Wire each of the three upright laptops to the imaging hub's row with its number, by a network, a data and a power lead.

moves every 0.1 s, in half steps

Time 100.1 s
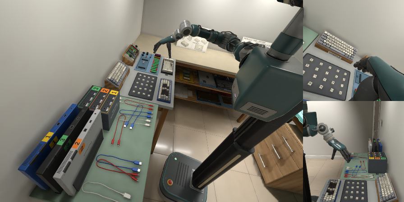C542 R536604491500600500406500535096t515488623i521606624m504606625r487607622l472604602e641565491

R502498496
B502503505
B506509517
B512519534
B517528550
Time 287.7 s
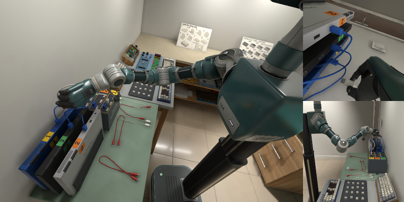C542 R429602348408537511489500401003t515534624i516558625m507546563r490543556l478542551e535606417

hold
hold
R498518500495500490500e497502492
R492536501492502479500
R492544501490502473500
R494536498490500477500
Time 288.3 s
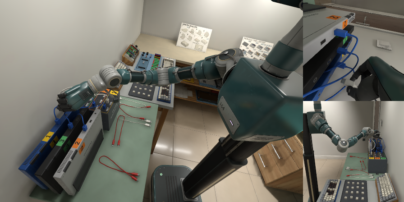C542 R427610348414551509487496401003t515534624i516558625m507546563r490543556l478542551e534605416

R498530498493500485500
R502524498497500492500
R504520498
R504514498
R502508498
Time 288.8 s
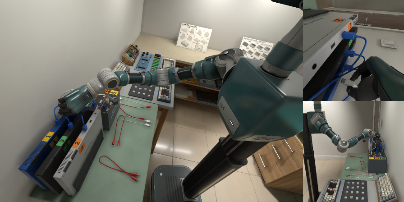C542 R427615348417556507487494401003t515534624i516558625m507546563r490543556l478542551e533606415

hold
hold
hold
R504498496504500500500
R504500496506498500500
hold
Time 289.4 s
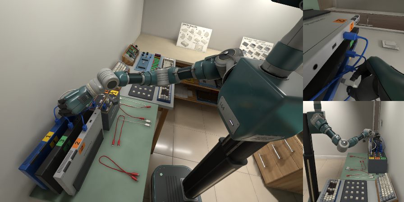C542 R427616348417556508488496401003t515534624i516558625m507546563r490543556l478542551e533606415

R502502498
R502502498
R504504498
R504504498
R502506498
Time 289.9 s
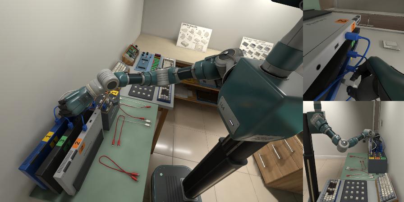C542 R427617348417556508488497401003t515534624i516558625m507546563r490543556l478542551e533606415

R502508498502500500500
R504508498
hold
hold
hold
R504504500t503515495i503483493
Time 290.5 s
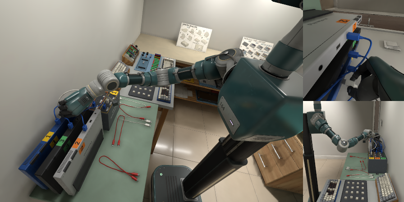C542 R427617348417555508488497401003t514534624i516558625m507546563r490543556l478542551e533606415

R506504500t503514496i503484494
R510506499t503513496i503485495
R510504499500500498500t503512496i503486495
R506504500497502486500t503512497i502486495
R502502500496504474500
